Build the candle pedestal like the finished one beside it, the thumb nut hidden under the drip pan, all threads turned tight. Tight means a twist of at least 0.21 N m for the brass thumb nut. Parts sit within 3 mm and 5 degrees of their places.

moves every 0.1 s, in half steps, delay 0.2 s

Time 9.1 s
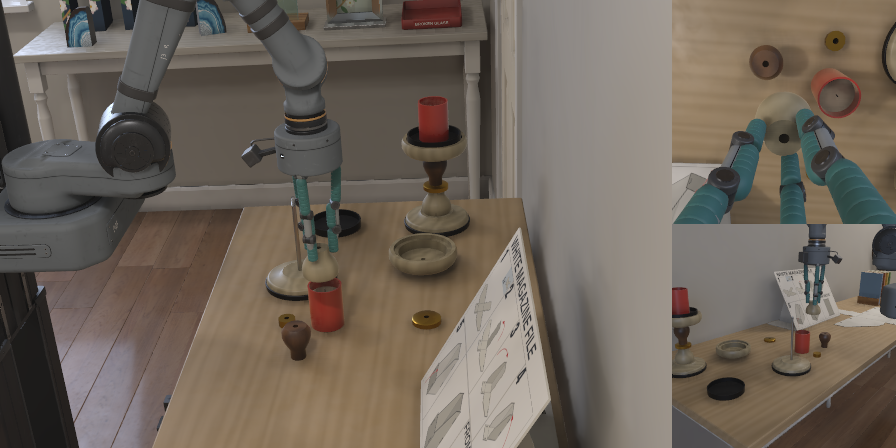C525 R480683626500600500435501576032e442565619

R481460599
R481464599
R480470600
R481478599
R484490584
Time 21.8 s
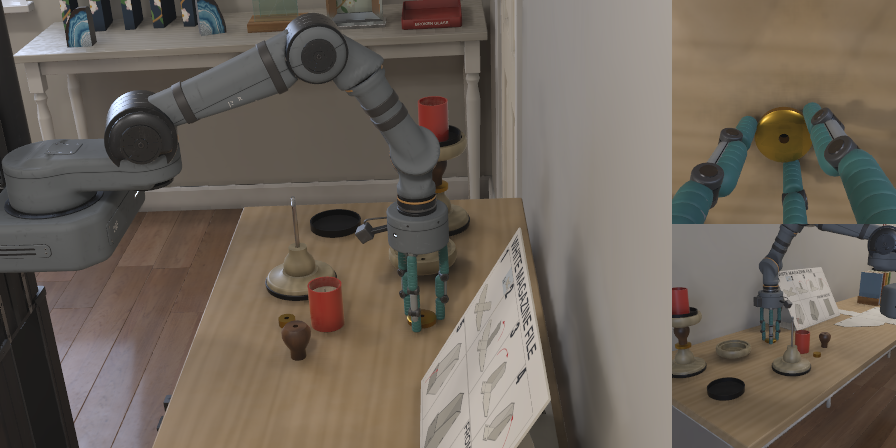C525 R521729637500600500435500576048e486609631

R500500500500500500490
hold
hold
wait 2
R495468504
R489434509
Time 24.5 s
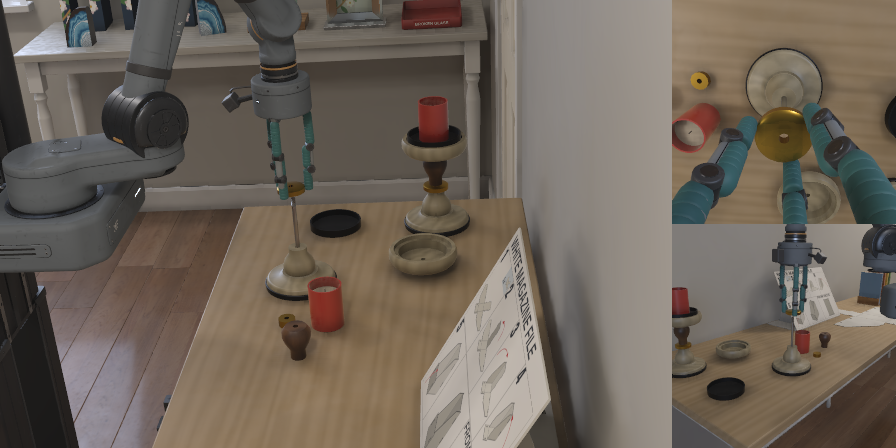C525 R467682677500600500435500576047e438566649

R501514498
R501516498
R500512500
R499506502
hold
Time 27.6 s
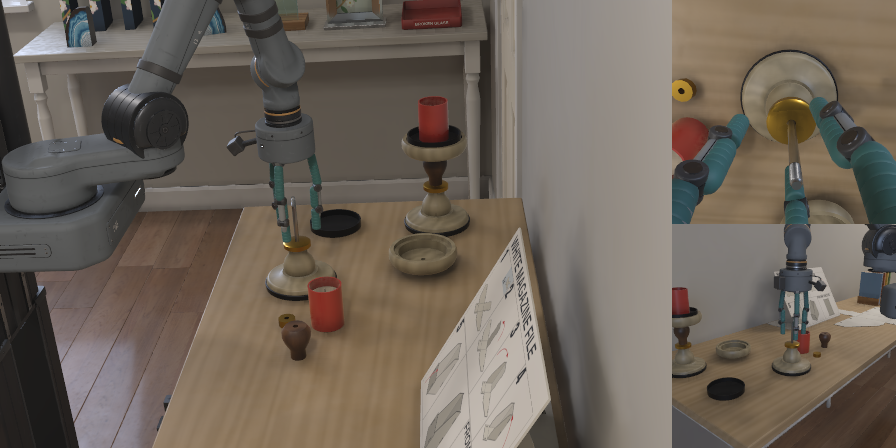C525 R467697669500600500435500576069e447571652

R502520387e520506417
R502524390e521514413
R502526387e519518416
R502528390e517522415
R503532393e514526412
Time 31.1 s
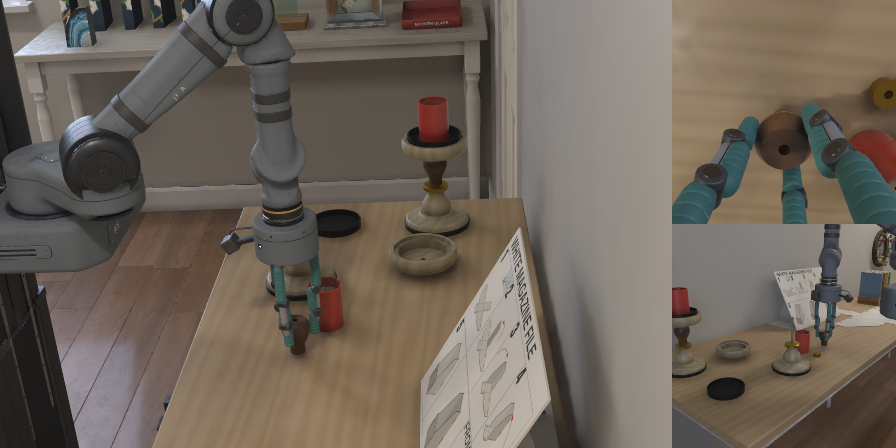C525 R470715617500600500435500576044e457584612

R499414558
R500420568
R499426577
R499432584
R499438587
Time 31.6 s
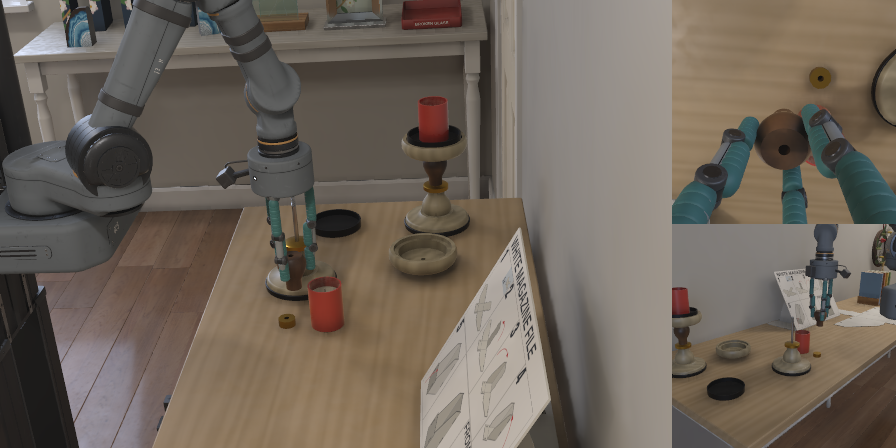C525 R469691635500600500435500576044e441569616

R498444591
R498450595
R498456598
R499466601
R500476599
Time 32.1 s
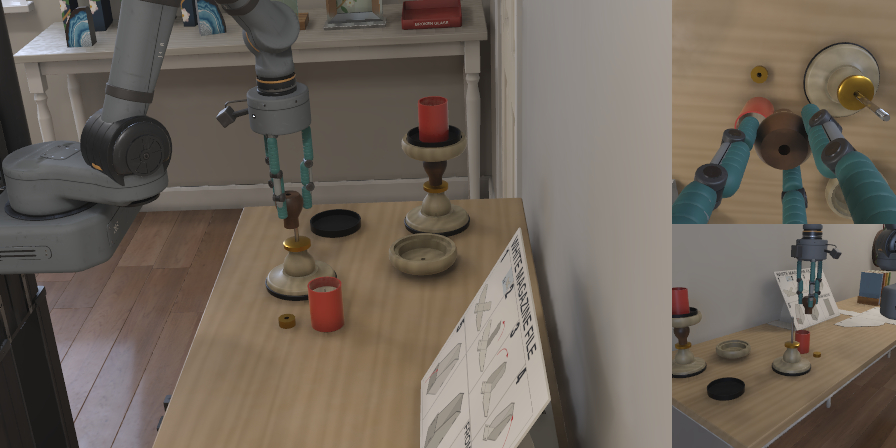C525 R468677657500600500435500576044e435566626

R499492584
R498504564
R499506533
hold
hold
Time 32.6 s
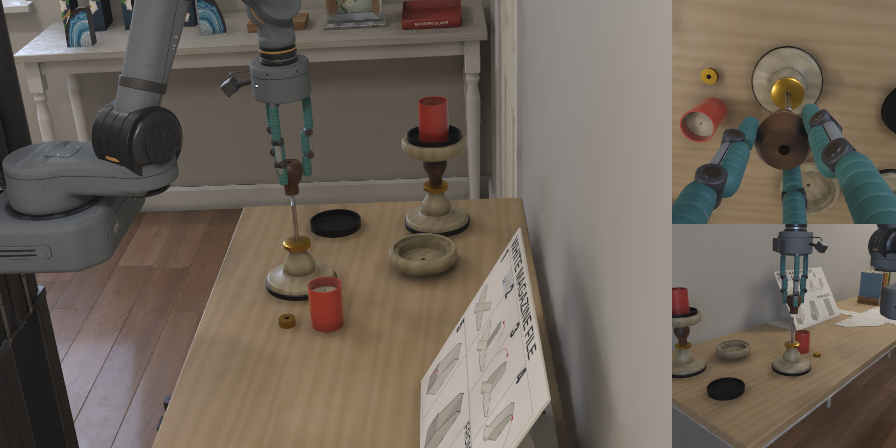C525 R467675677500600500435500576044e438568639

hold
R500508500
R500516500
R500516500
R500514500
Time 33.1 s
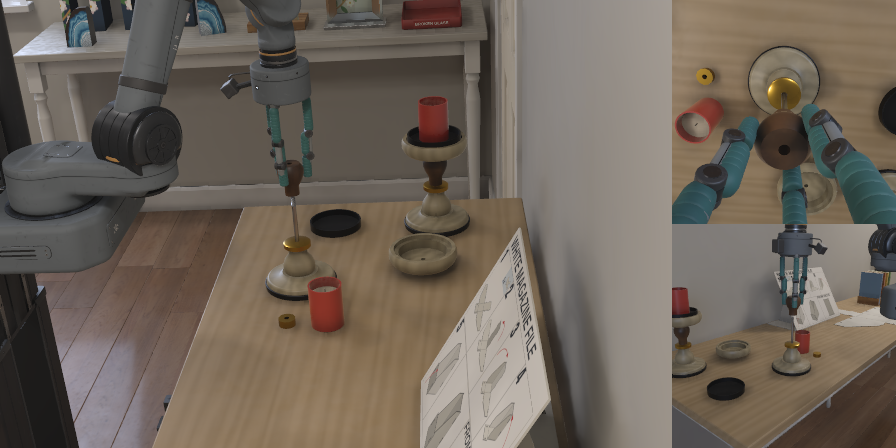C525 R467677677500600500435500576044e438569639

hold
hold
hold
R500530500
R500562500
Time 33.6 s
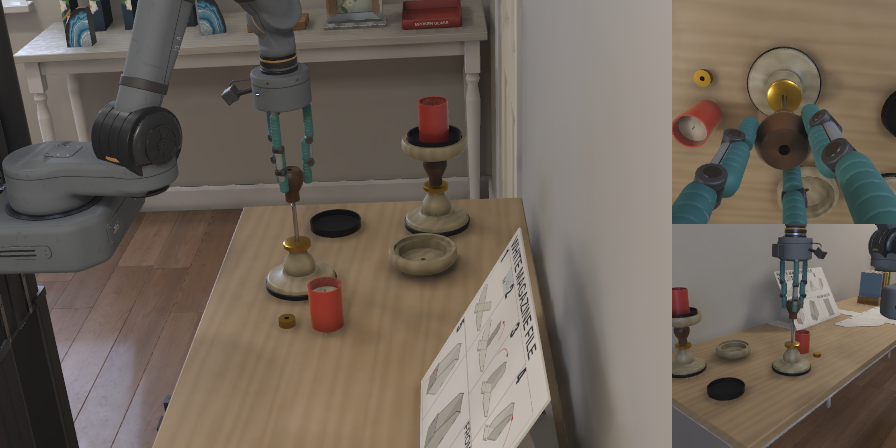C525 R467679677500600500435500576044e439569640

R500580500
R500578500
R500560500
R498538499
R498518499
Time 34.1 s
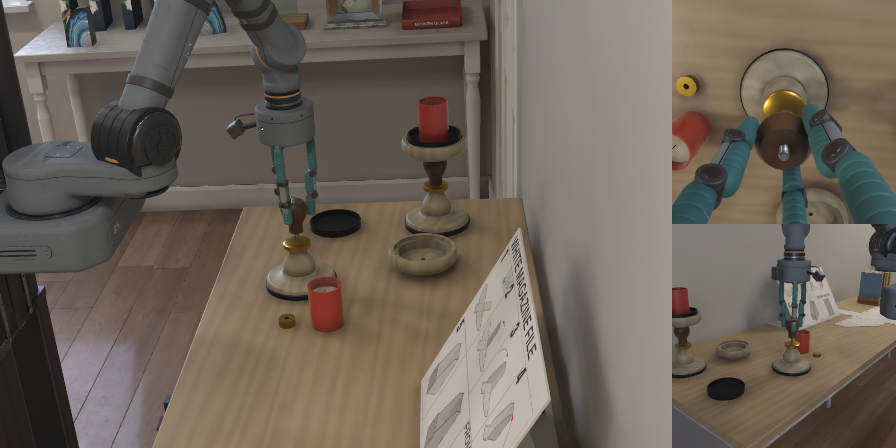C525 R468697677500600500435500576044e446577649

hold
hold
R500500500
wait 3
R500500500500500500516
hold
hold
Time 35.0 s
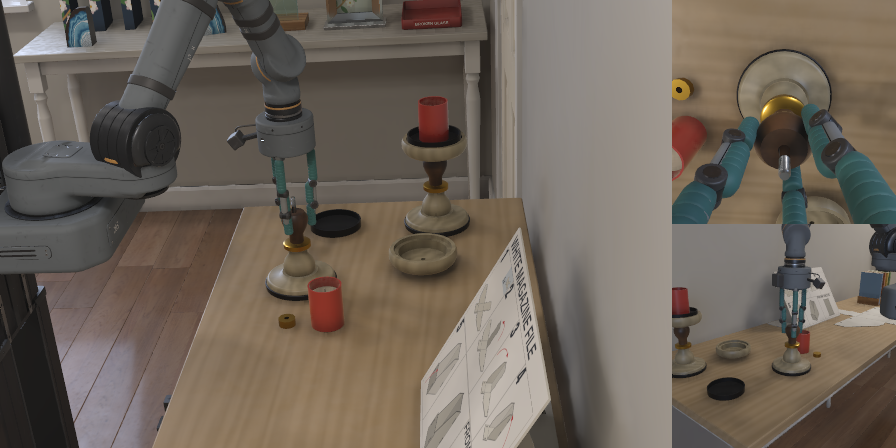C525 R467699677500600500435500576045e447578649

hold
hold
hold
R500492500
R500474500
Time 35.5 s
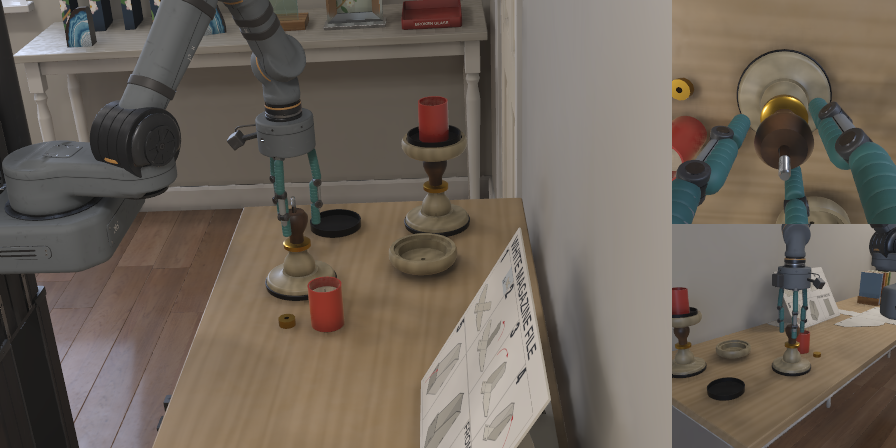C525 R467699677500600500435500576060e447578649

R506452502
R519434504
R539442507500500500540
R570480511499500502540
R592520514497500501540
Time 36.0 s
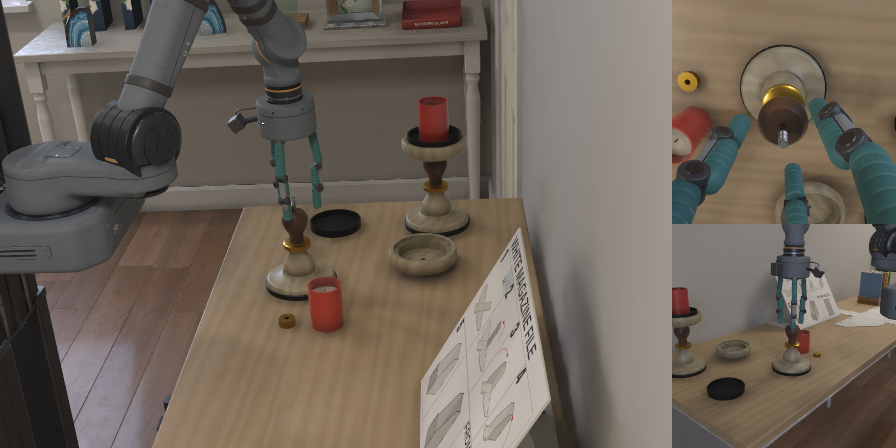C525 R470688677500600501435500576061e444573644

R597542518498500499540
R592550517501500498540
R589554515501500498540
R588558514501500498534
R588562516
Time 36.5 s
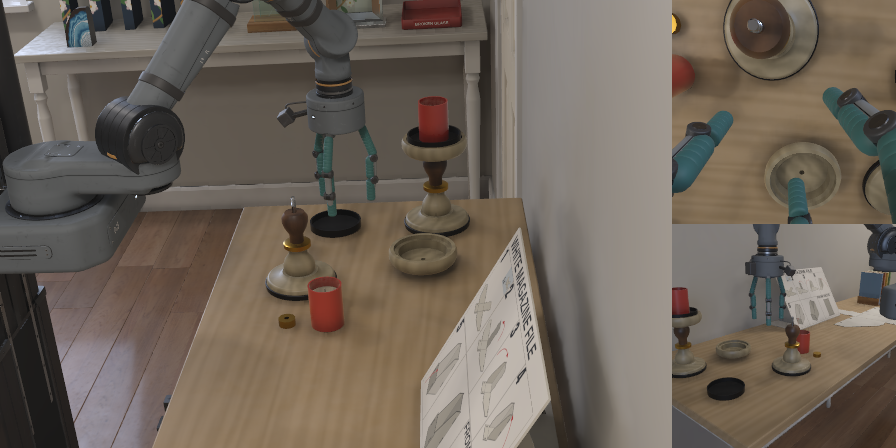C525 R494695682499600500435499576098e462587652

R586564515
R585564514
R579560512
R564550512
R545536509
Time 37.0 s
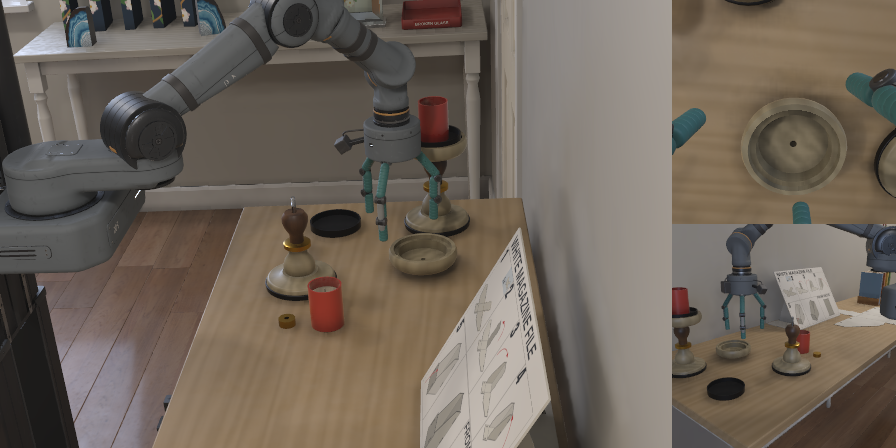C525 R517711686498600500435499576127e477609659

R523518506
hold
R500500500499500497500
hold
hold
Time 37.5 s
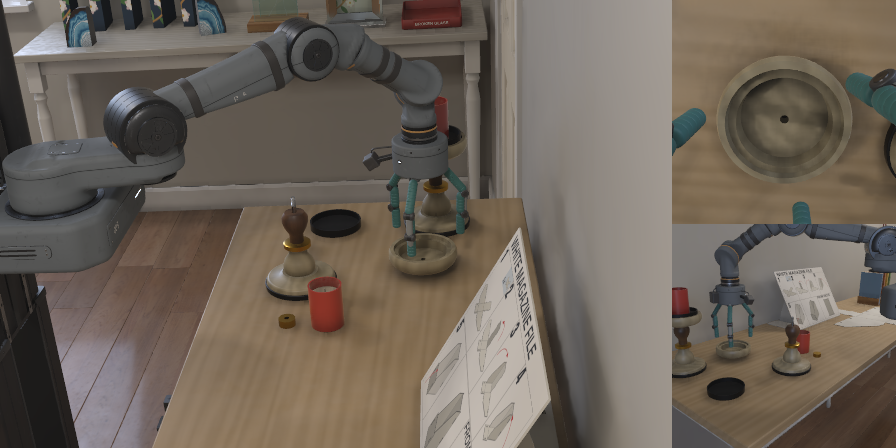C525 R525717687499600500435499576127e480617661

R500520500
R497536501
R499538502
R499530502
R500528500
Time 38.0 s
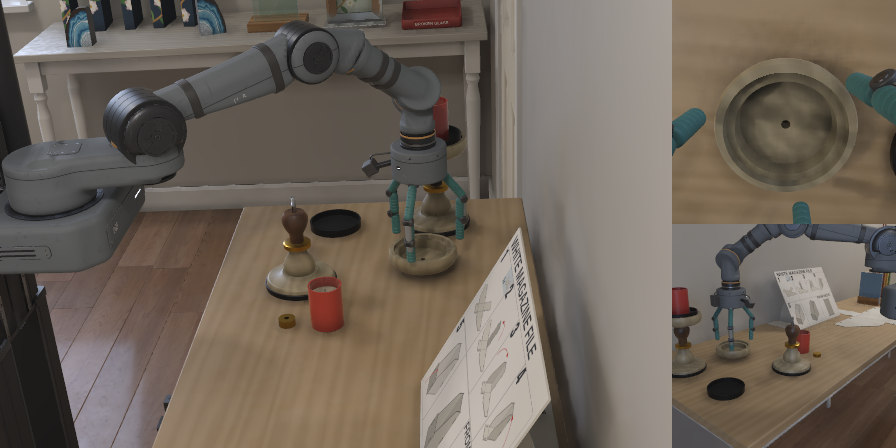C525 R525723687500600500435500576127e481621662

R500524500
R500516500
hold
hold
hold
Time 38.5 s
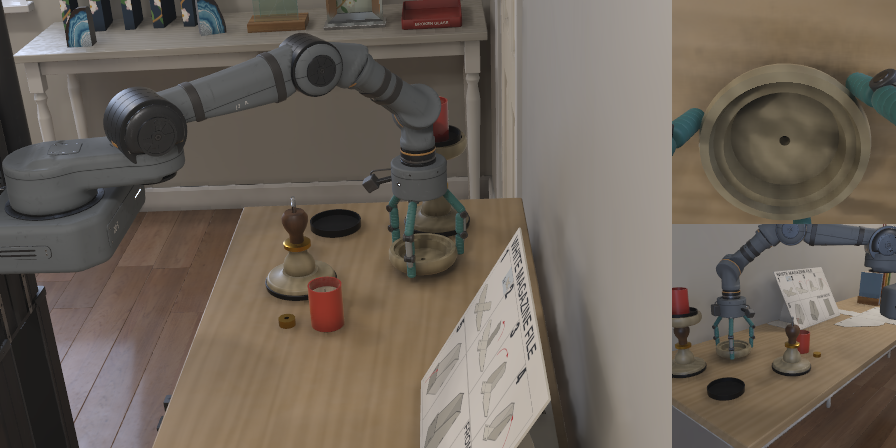C525 R525729687500600500435500576127e481624662

R500500500500500500488
hold
hold
hold
hold
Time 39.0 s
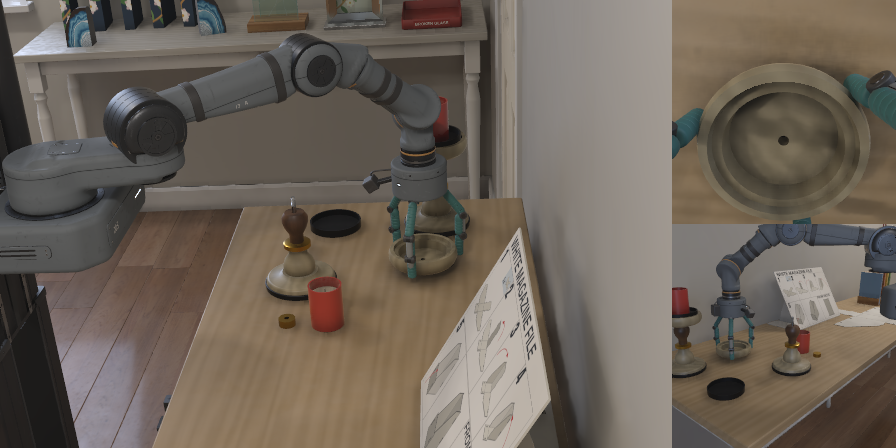C525 R525728688500600500435500576124e481624662

hold
hold
hold
R494472498500500500490
R488440497
R475416495
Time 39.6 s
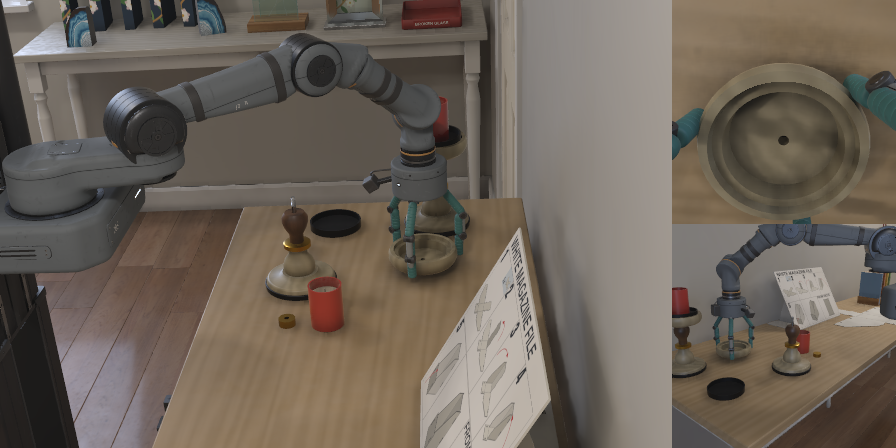C525 R524728687500600500435500576123e481622662

R457410492
R445412492
R436418490
R429424488
R422428486
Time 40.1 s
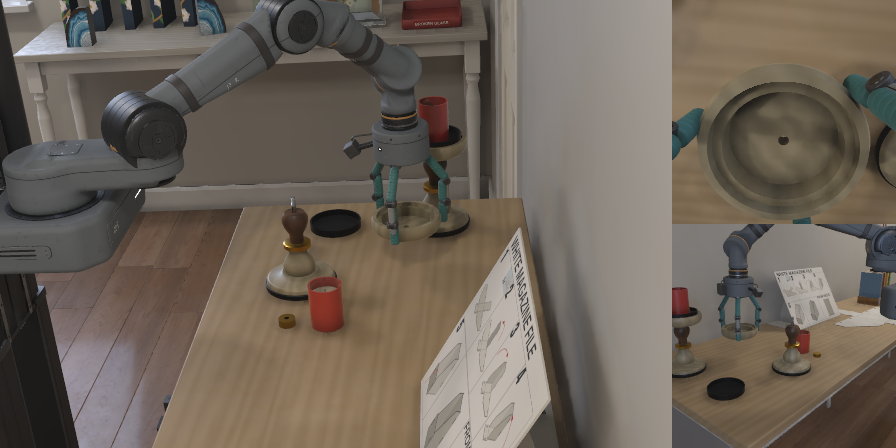C525 R514706685501600500435500576123e471598657

R420432486
R418438485
R414444485
R409450484
R404458485
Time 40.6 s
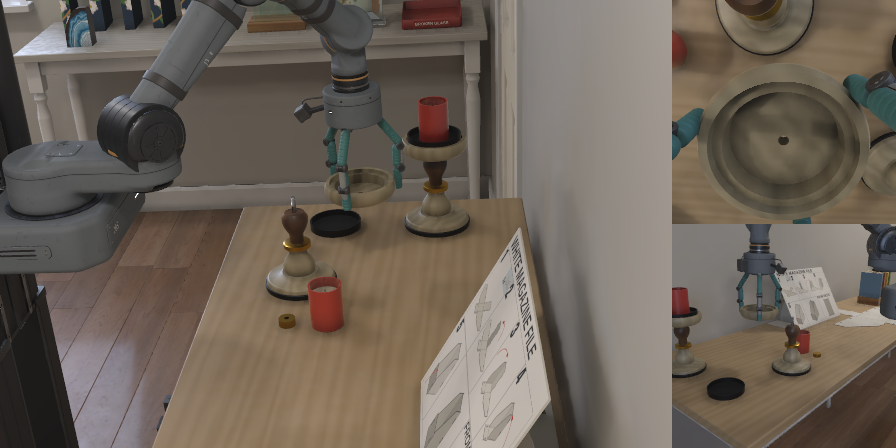C525 R493687681501600500435500576123e454578649

R405472483
R421496488e458482476
R444514491
R470514494
hold
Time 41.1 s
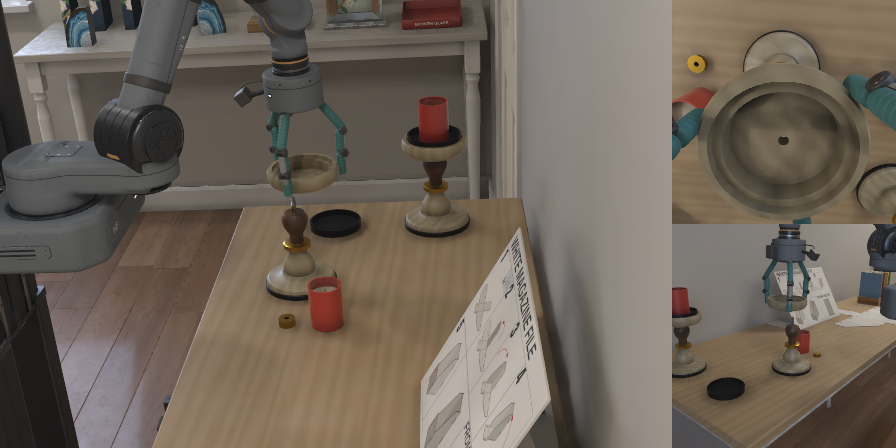C525 R470681677501600500435501576123e440570642

hold
hold
R499506502
R499514502
R500516500
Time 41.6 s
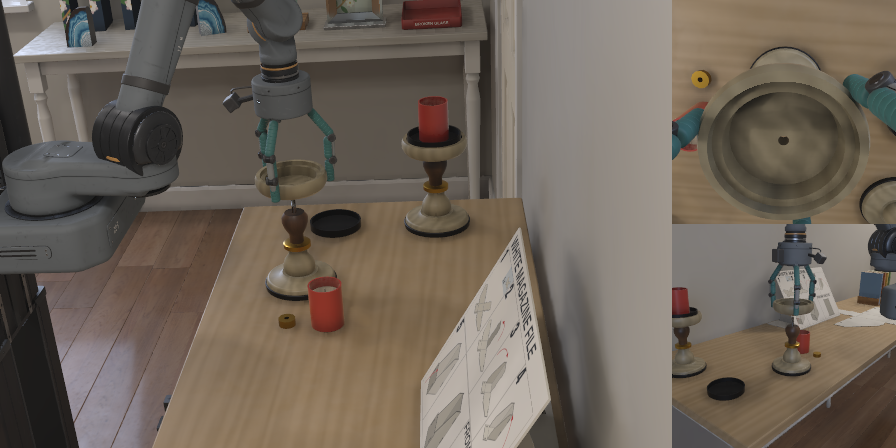C525 R468682677500600500435500576123e440570642

R500512500
R500506500
R500502500
hold
hold
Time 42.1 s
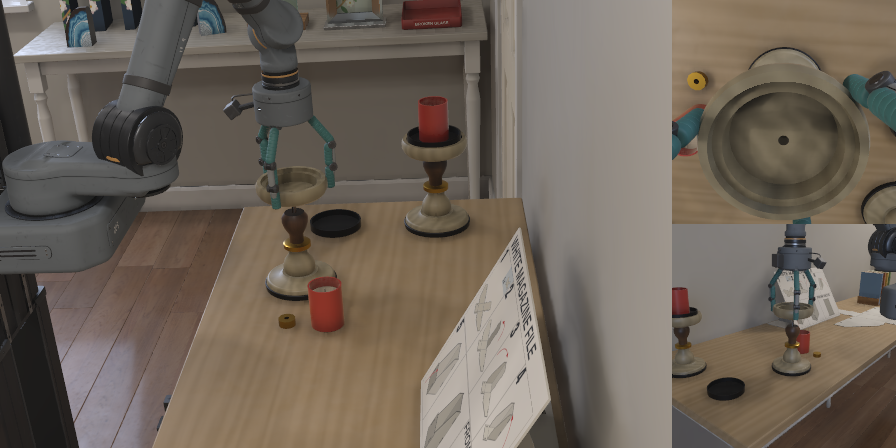C525 R467686677500600500435500576123e441571644

R500516500
R500532500
R500530500
R500518500
R498508499
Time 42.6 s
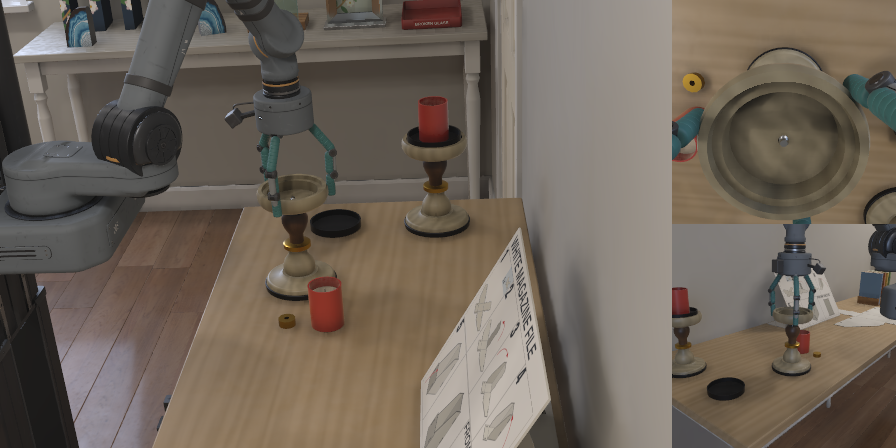C525 R468691677500600500435500576123e443574646

hold
hold
R502500501500500500500
hold
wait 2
R500500500500500500510
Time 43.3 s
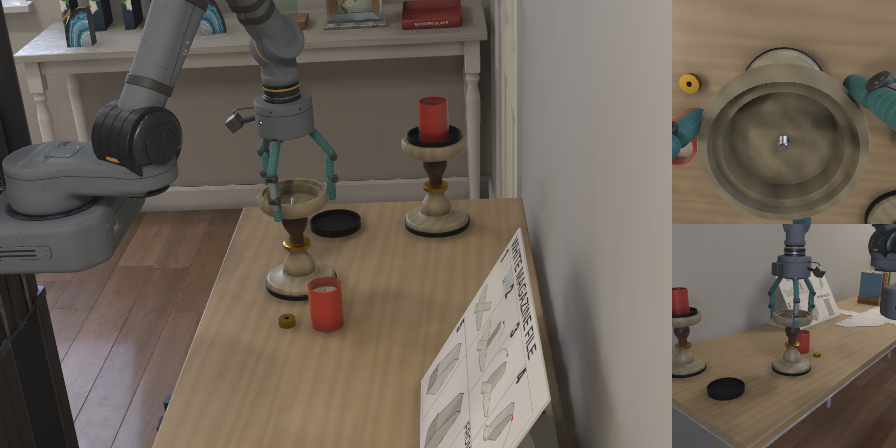C525 R468692677500600500435500576123e444574646

hold
hold
hold
R500498500
R498490499
R498480499
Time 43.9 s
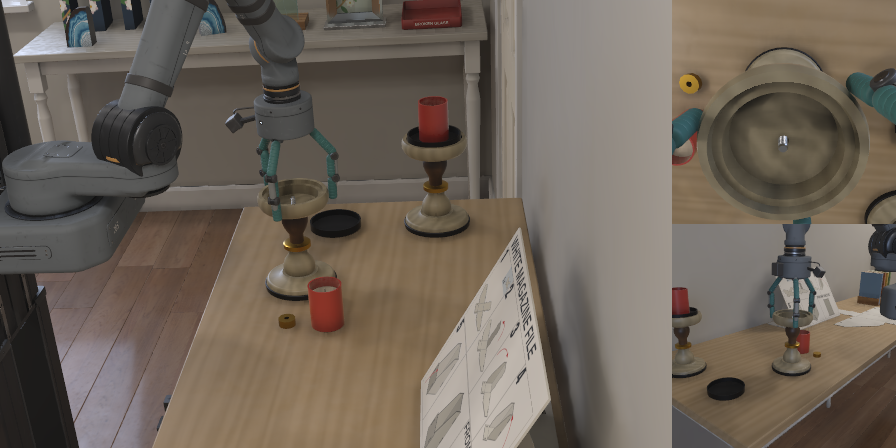C525 R468691677500600500435500576128e443574646

R498468499
R499458487500496500500
R496452456500486500500
R491458424500476500460
R488470404499468502460
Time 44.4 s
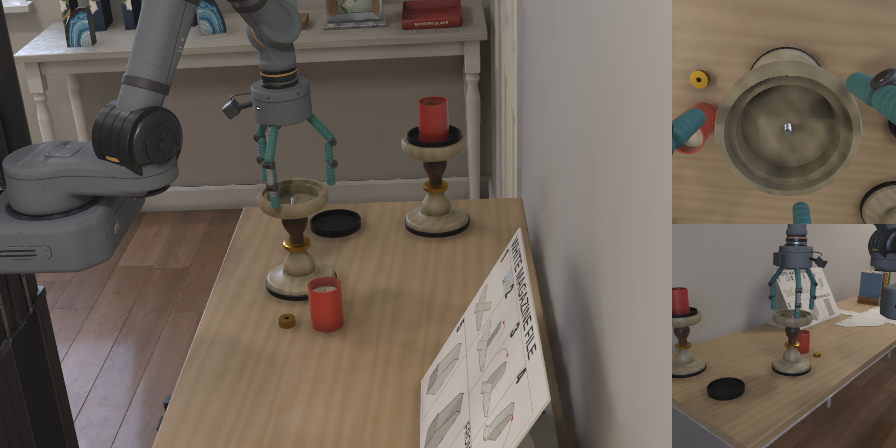C525 R467682673500600500432500573128e439569639

R487488399499464502460
R487510399499462502460
R489534410499462502460
R492564434499464502460
R495588461497464501460
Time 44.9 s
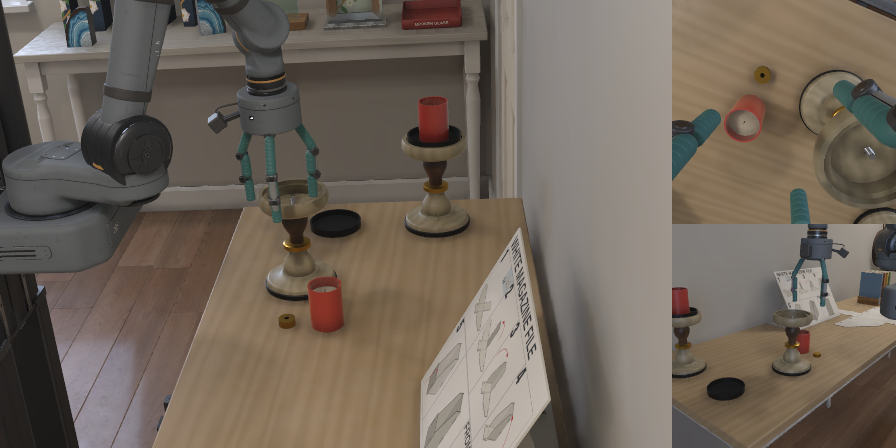C525 R464681646500600501411500546099e433565620

R499600484497462501466e560548533
R498602499500462500500
R498604499501462498500
R500596500501466498500
R501578503500476500500
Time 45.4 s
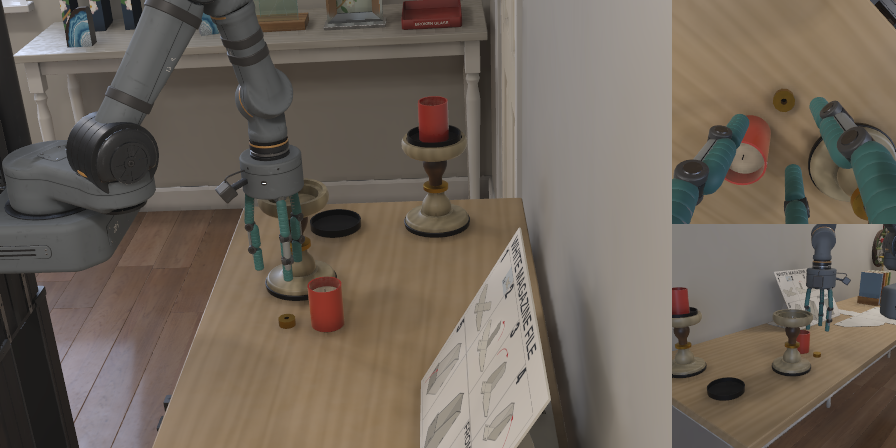C525 R463709641500600500401500511056e449579629

R500554500500488500500
R500526500501496498500
hold
hold
hold
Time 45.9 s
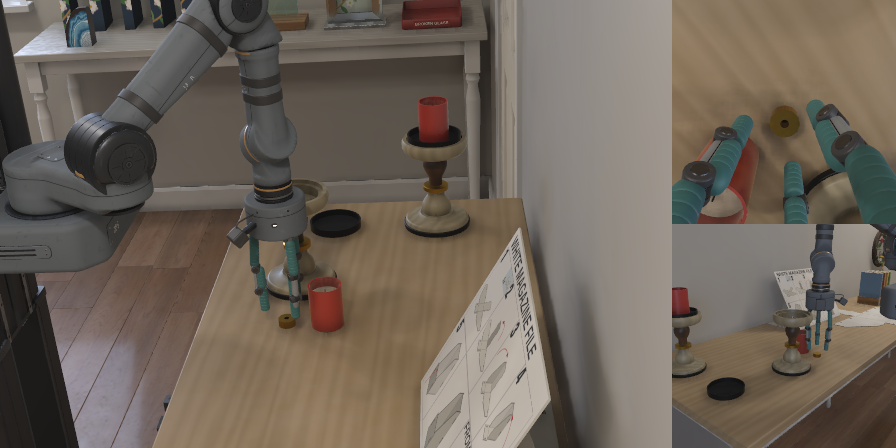C525 R463721641500600500400500499056e456589635

R500520500500500500486
R498538499
R498538499
R500526500
R500514500
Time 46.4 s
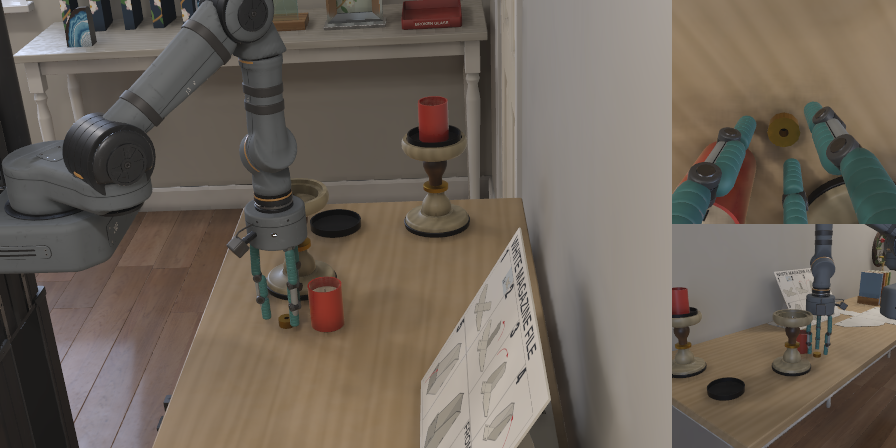C525 R463727641500600500400500499043e459595637

hold
hold
R500498500500500500478
hold
R500500500
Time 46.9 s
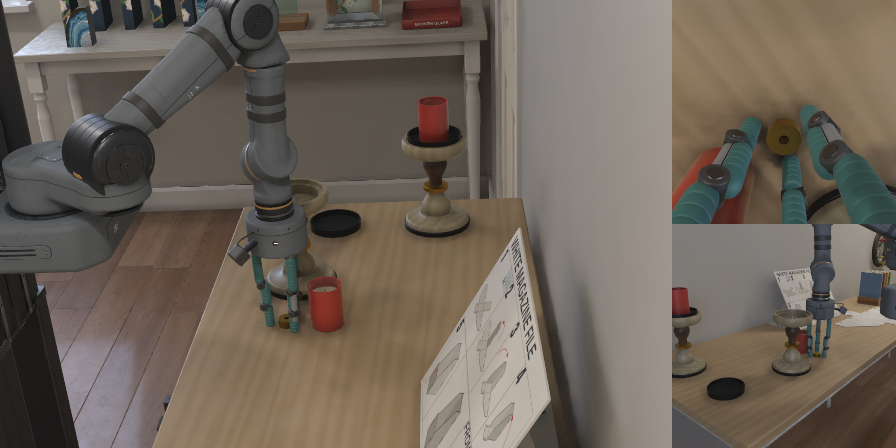C525 R463729641500600500400500499041e459597637

hold
hold
hold
hold
hold
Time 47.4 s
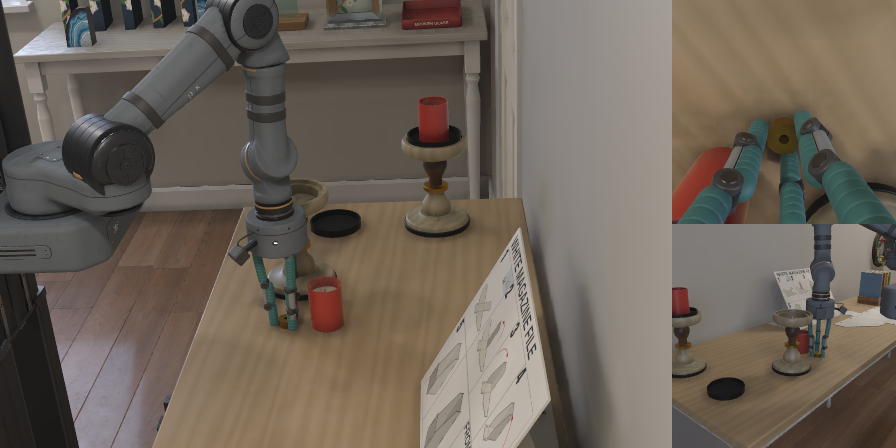C525 R463729641500600500400500499028e459597637

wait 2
R500468500500484500500
R500434500500466500500
R500414500500448500500
R500406500499432502500e451422462
R502400501499424502500e434424448
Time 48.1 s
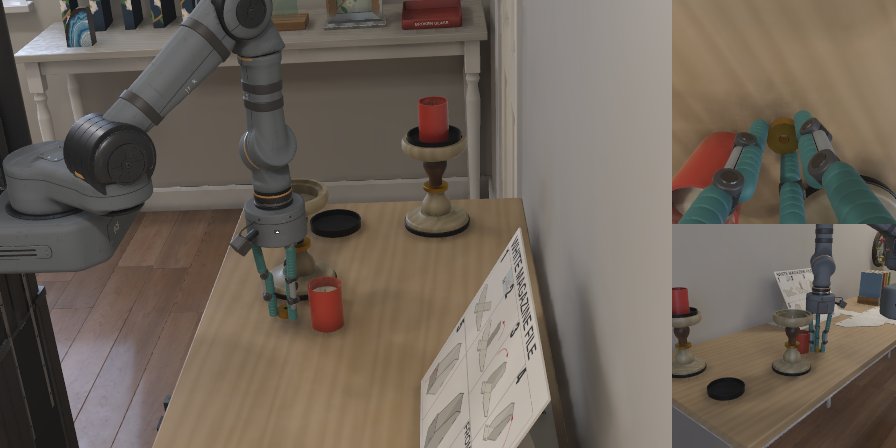C525 R463719641500600500402500482028e455585634

R500398500500424500500e431436445
R501400506500424500500
R502404518497422501500
R505416542497422501500
R509428564499422502500
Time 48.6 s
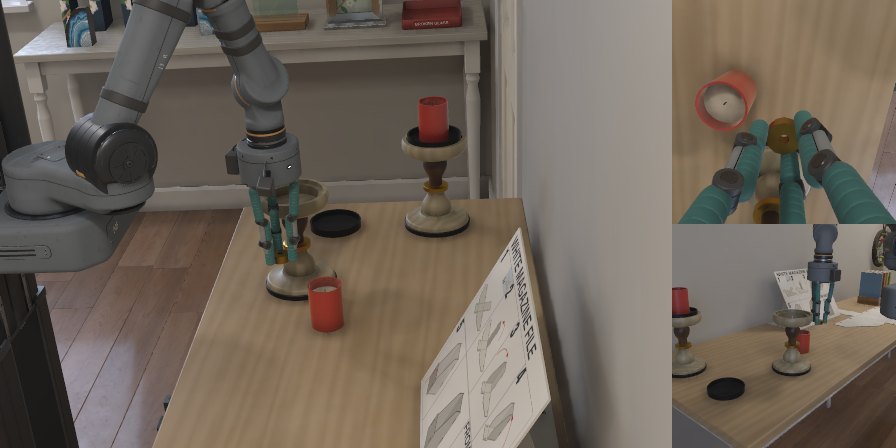C525 R463692642500600501437501422028e437568621

R511446583499422502500
R513466594500422500500
R514486599500422500500
R512504596500428500500
R510524574501446498500
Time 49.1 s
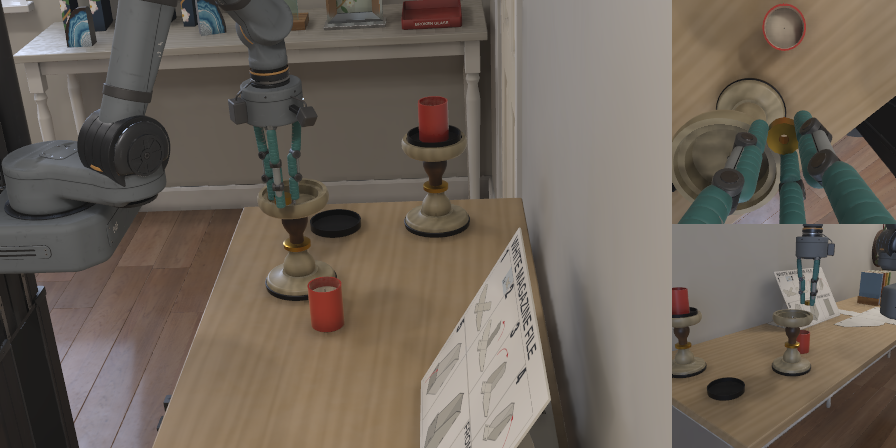C525 R466677662500600500506500400028e436567630

R507534551501464498500
R503524524503482499500
hold
hold
R498498499
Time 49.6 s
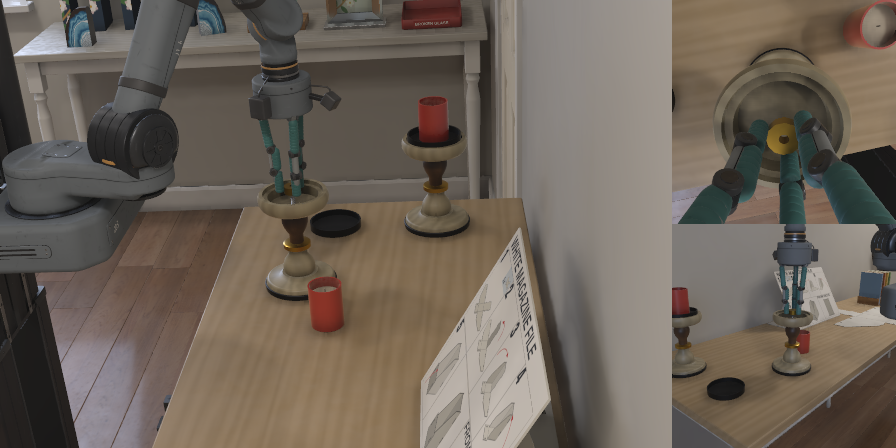C525 R468683677500600500542500409028e440572641

hold
hold
R500510500
R500518500
R500520500
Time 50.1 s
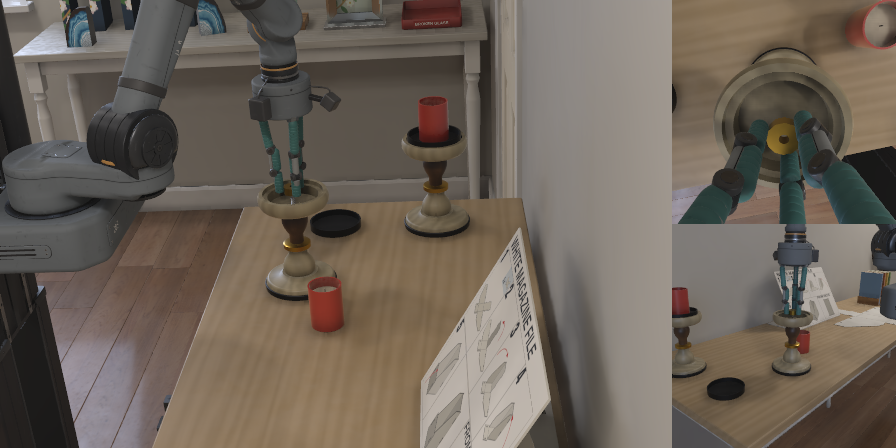C525 R468683677500600500542500409028e440572641

R500516500
R500510500
hold
hold
R500502500500544500500
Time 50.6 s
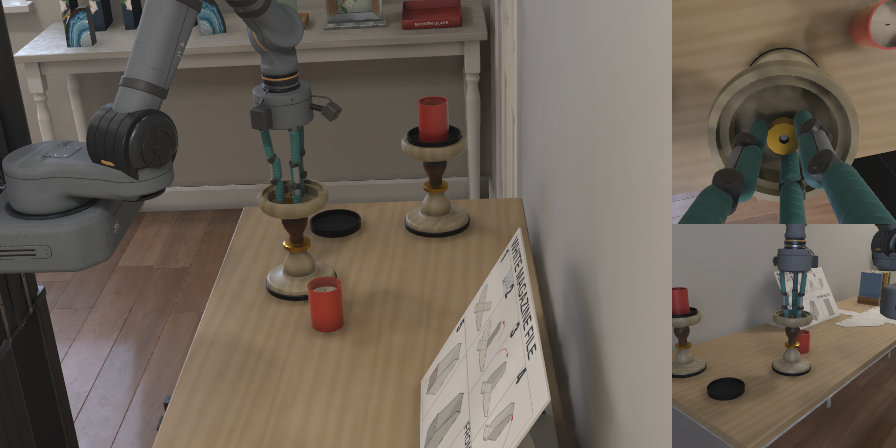C525 R467687677500600500542500409028e442573642

R500502500500590500500
R500502500500606500500
R500502500500608500500
R500502500500608500500
R500502500500608500500
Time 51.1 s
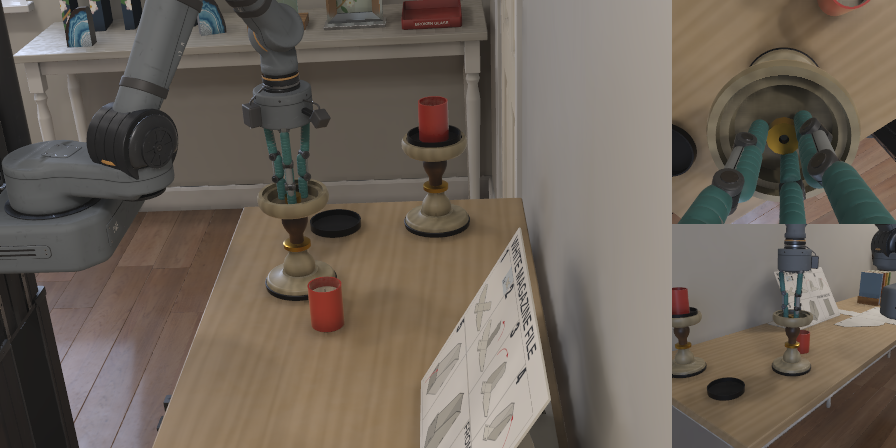C525 R467687677500600500480500402028e442573643

R500502500500608500500
R500502500500608500500
R500502500500608500500
R500502500500608500500
R500502500500606500500e499502497
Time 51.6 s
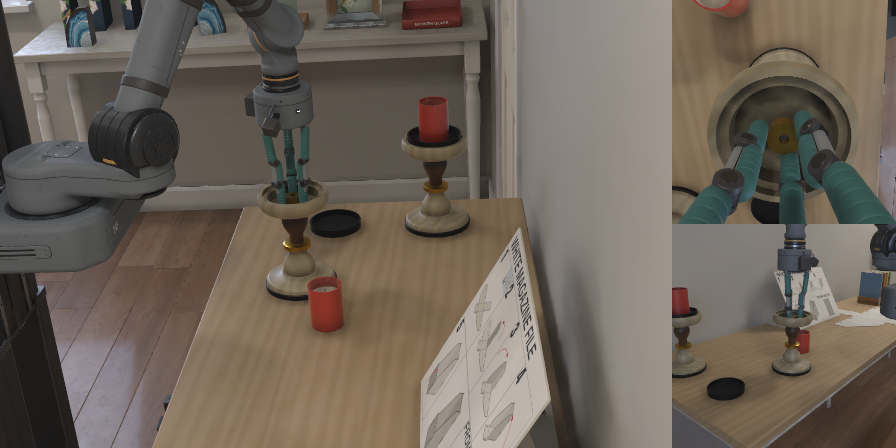C525 R468687677500600500406500466028e442572643

R500502500500606500500
R500502500500608500500
R500502500500608500500
R500502500500606500500
R500502500500606500500
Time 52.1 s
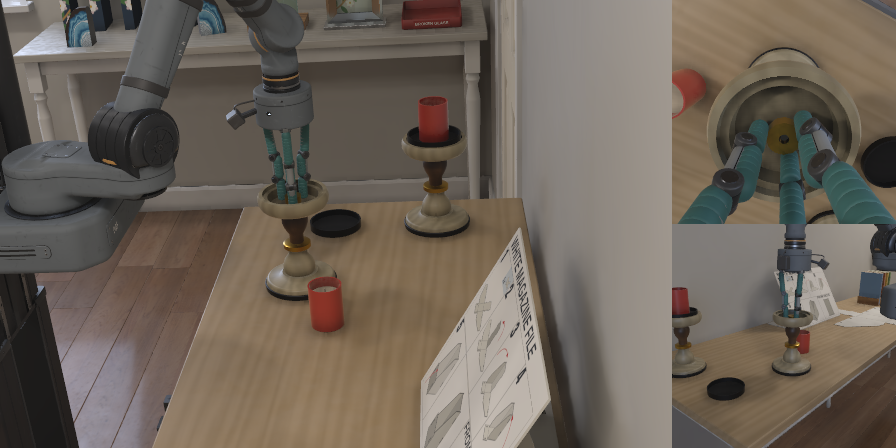C525 R468687677500600500422500562028e442572643

R500502500500606500500
R500502500500608500500
R500502500500608500500
R500502500500608500500
R500502500500606500500e499504497
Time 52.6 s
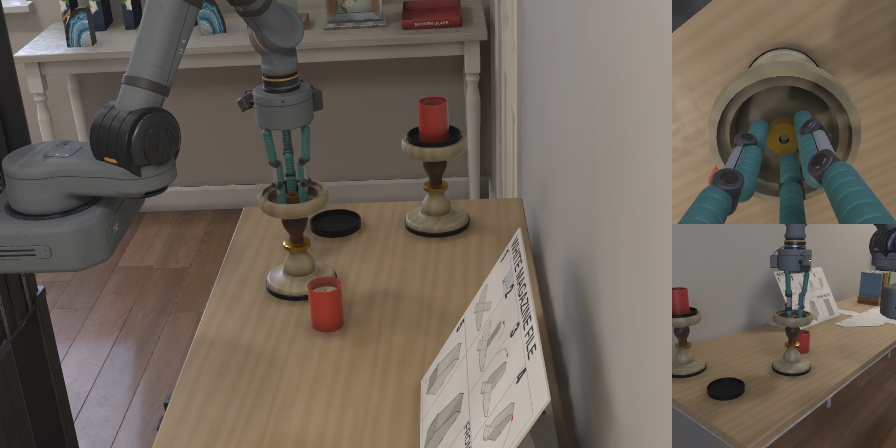C525 R468687677500600500511500599028e442572644

R500502500500606500500
R500502500500606500500
R500502500500608500500
R500502500500608500500
R500502500500606500500
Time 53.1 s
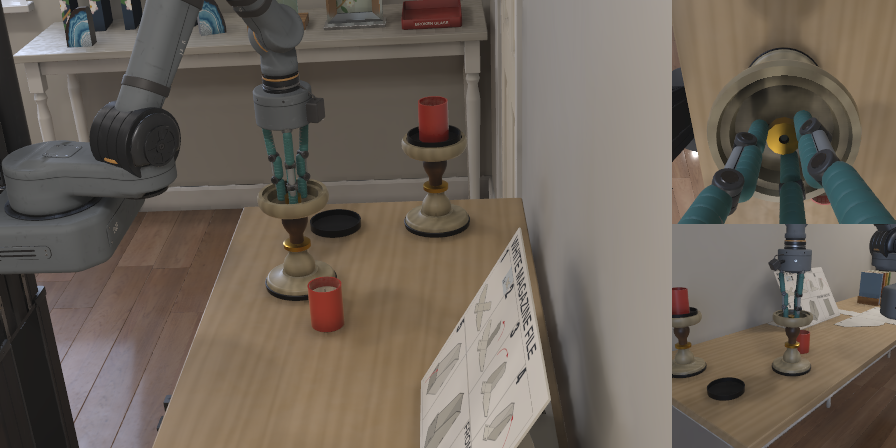C525 R468687677500600500590500543028e442572643

R500502500500608500500
R500502500500594500510
R500502500500516500500
R500502500500434500500
R500500500500396500500
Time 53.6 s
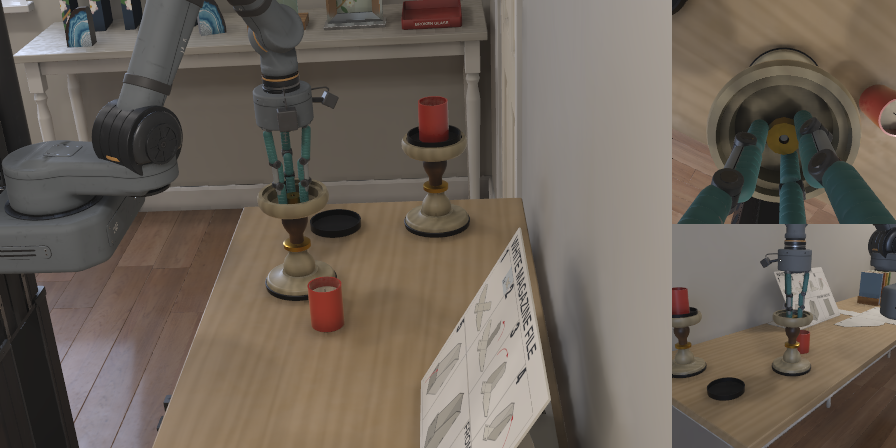C525 R467687677500600500590500457033e442572644

R500500500500390500500
R500500500500390500500
R500500500500390500500
R500500500500392500500
R500500500500392500500
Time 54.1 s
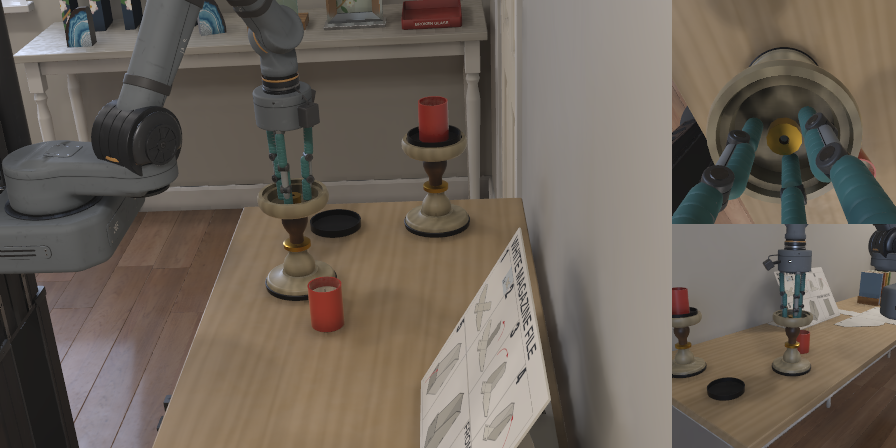C525 R467687677500600500587500550038e442572644

R502500501500390500500
R502500501500390500500
R500500500500392500500
R500500500500392500500
R500500500500390500500
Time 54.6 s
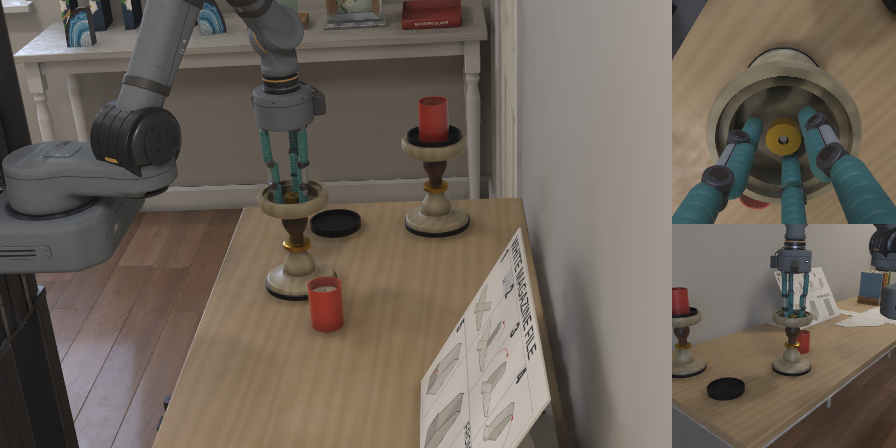C525 R468687677500600500501500600038e442572644

R500500500500390500500
R500500500500392500500
R500500500498392499500
R498502499497390501500
R498502499499390502500
